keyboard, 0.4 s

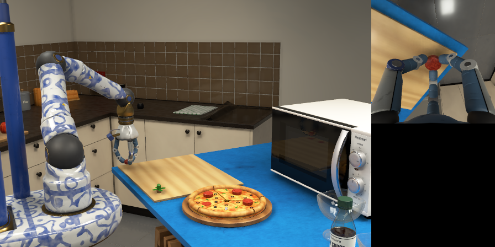R -238 536 1714, 0 100 2, -40 -2 92, 26, tips 0 -21 147, 18 10 146, -18 11 146. Base. Camera 579, 0 22 97, 100 2 0

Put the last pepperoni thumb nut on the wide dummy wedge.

> r14 x14
